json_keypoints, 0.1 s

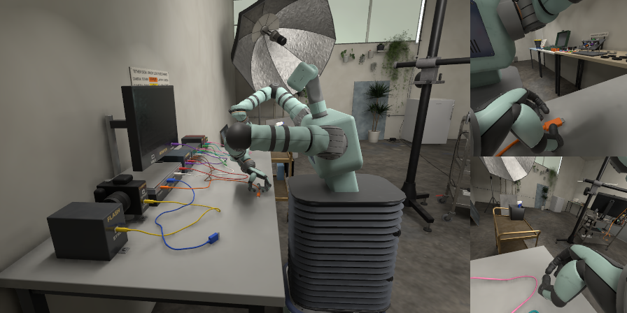R 444 -409 140, 29 -40 -87, -82 -58 0, 0, tips 14 32 90, 15 48 92, 5 36 62. L 353 179 13, 5 67 -74, 100 -8 0, 12, tips 14 -21 90, 15 -57 91, 6 -36 62. Base. Camera 346 1099 423, 10 -96 -27, -99 -10 -2
{"right": {"points": [409.4, -360.2, 244.6, 452.0, -402.7, 140.3, 435.6, -414.3, 140.3], "thumb": [14.3, 31.6, 90.1], "index": [15.3, 47.7, 92.2], "middle": [5.2, 36.3, 62.3]}, "left": {"points": [346.7, 99.2, 101.7, 369.2, 177.9, 12.5, 336.8, 180.7, 12.6], "thumb": [14.1, -21.4, 90.0], "index": [14.6, -56.9, 91.3], "middle": [5.6, -36.2, 62.1]}, "base": [0.0, 0.0, 0.000]}

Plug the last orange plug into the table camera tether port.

{"right": {"points": [409.2, -360.6, 244.5, 452.0, -403.0, 140.2, 435.4, -414.7, 140.1], "thumb": [15.0, 31.8, 90.8], "index": [15.2, 47.4, 92.2], "middle": [5.0, 36.4, 62.3]}, "left": {"points": [345.8, 100.8, 91.5, 368.7, 179.6, 2.3, 336.2, 182.3, 2.4], "thumb": [14.2, -21.2, 90.0], "index": [14.6, -56.9, 91.2], "middle": [5.5, -37.0, 61.4]}}
